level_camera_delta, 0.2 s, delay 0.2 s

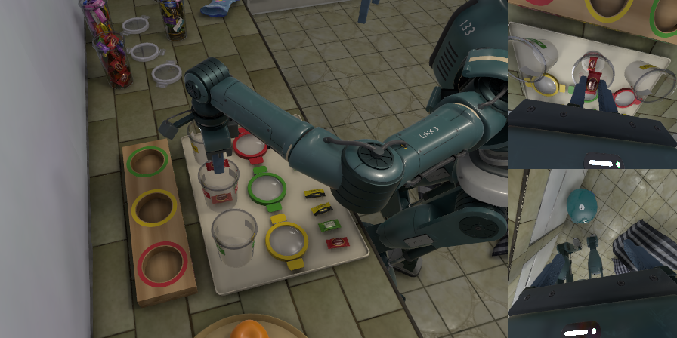R 321 578 1062, 0 100 0, 48 0 88, 110. L -76 631 542, 1 100 0, -25 1 97, 22. Base. Camera 772, 0 77 64, 100 0 0

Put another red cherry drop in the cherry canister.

L500529500500500500492 B500500500
